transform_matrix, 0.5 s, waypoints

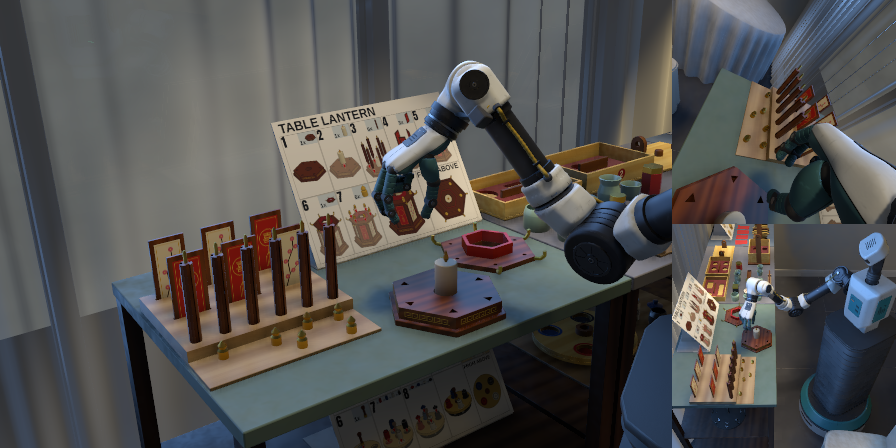R 556 -271 180, 1 0 -100, 78 62 1, 37, tips 15 20 124, 24 73 126, 6 73 125, -10 40 66, -21 39 60. Base. Camera 77 799 611, 47 -81 -36, -88 -48 -5
matrix: -0.622 0.783 0.008 0.556 0.783 0.622 0.004 -0.271 -0.002 0.009 -1.000 0.180; gripper: 0.037; thumb: 0.015 0.020 0.124; index: 0.024 0.073 0.126; middle: 0.006 0.073 0.125; ring: -0.010 0.040 0.066; little: -0.021 0.039 0.060
base: 0.000 0.000 0.000

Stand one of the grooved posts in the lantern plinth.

matrix: -0.563 0.826 0.005 0.651 0.826 0.563 0.000 -0.196 -0.003 0.004 -1.000 0.210; gripper: 0.028; thumb: 0.015 0.024 0.124; index: 0.024 0.068 0.126; middle: 0.006 0.069 0.125; ring: -0.010 0.040 0.065; little: -0.021 0.039 0.059
base: 0.000 0.000 0.001
